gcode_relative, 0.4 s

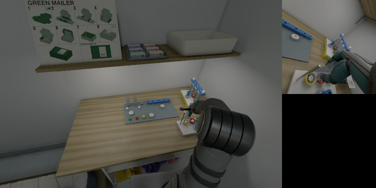R 469 -228 140, 6 -4 -100, 86 -50 7, 25, tips 12 19 104, 18 56 105, 4 57 106. Base. Camera 24 149 710, 76 -8 -64, -10 -99 0

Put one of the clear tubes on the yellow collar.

G91 G1 X0.6 Y-0.2 Z-8.1 A0.0 B0.1 C0.2 S10.0
